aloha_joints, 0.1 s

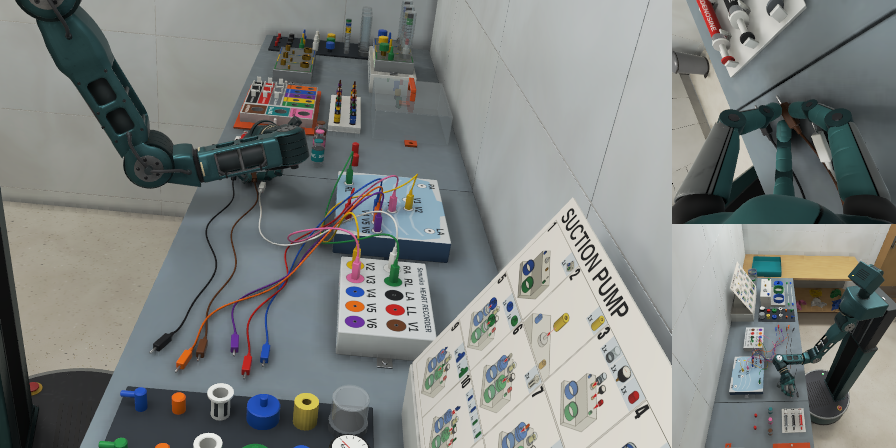R joints 2 19 85 80 -108 100, 444 172 18, -12 58 -81, 19 -78 -59, 12, tips 0 -12 153, 13 8 152, -14 8 151. Torso joints 629. Base. Camera 242 -1289 705, 23 85 -48, 97 -22 9
[0.041, 0.336, 1.478, 1.392, -1.880, 1.745, 0.08, 0.000, -0.012, 0.153, 0.013, 0.008, 0.152, -0.014, 0.008, 0.151, 0.629, 0.000, 0.000, 0.000]

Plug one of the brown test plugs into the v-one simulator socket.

[0.038, 0.337, 1.465, 1.384, -1.878, 1.738, 0.08, 0.000, -0.008, 0.153, 0.015, 0.009, 0.153, -0.016, 0.009, 0.153, 0.628, 0.000, 0.000, 0.000]
